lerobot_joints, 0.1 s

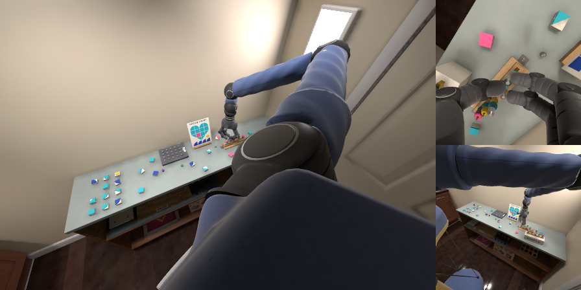R joints 54 96 -84 105 -60 -5 95, 424 -762 105, 0 0 -100, 100 7 0, 3, tips 0 -15 159, 15 12 161, -15 8 159. Torso joints 912. Base. Head -58 48. Camera 94 -79 876, 35 -57 -75, -85 -52 0
{"j1.pos": 53.9, "j2.pos": 95.7, "j3.pos": -83.9, "j4.pos": 105.5, "j5.pos": -60.4, "j6.pos": -4.8, "j7.pos": 94.7, "grip.pos": 2, "thumb_x.pos": 0.0, "thumb_y.pos": -15.2, "thumb_z.pos": 158.6, "index_x.pos": 15.2, "index_y.pos": 12.3, "index_z.pos": 160.6, "middle_x.pos": -15.2, "middle_y.pos": 8.0, "middle_z.pos": 158.9, "t1.pos": 912.3, "forward.pos": 0.0, "left.pos": 0.0, "turn_left.pos": 0.0, "pan.pos": -58.5, "tilt.pos": 48.0}

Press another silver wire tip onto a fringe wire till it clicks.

{"j1.pos": 55.9, "j2.pos": 98.0, "j3.pos": -86.7, "j4.pos": 101.1, "j5.pos": -59.4, "j6.pos": -1.5, "j7.pos": 98.8, "grip.pos": 0, "thumb_x.pos": 0.0, "thumb_y.pos": -12.6, "thumb_z.pos": 157.3, "index_x.pos": 15.2, "index_y.pos": 8.4, "index_z.pos": 158.6, "middle_x.pos": -15.2, "middle_y.pos": 8.7, "middle_z.pos": 159.1, "t1.pos": 915.5, "forward.pos": 0.0, "left.pos": 0.0, "turn_left.pos": 0.0, "pan.pos": -58.5, "tilt.pos": 48.0}
